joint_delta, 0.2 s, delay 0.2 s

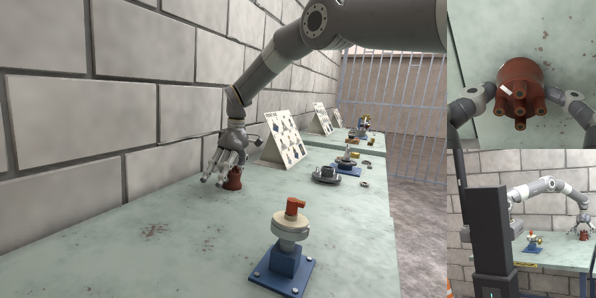R joints 29 74 -8 47 -11 70 -140, 692 -389 42, 0 0 -100, 8 100 0, 62, tips 0 -45 171, 30 124 157, 0 41 171, -30 125 157. Torso joints 881. Base. Camera 297 406 345, 47 -85 -23, -87 -49 6

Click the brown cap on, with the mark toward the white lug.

R500500500500500500500491t500504494i500499500m500497494r500499501 B500500500
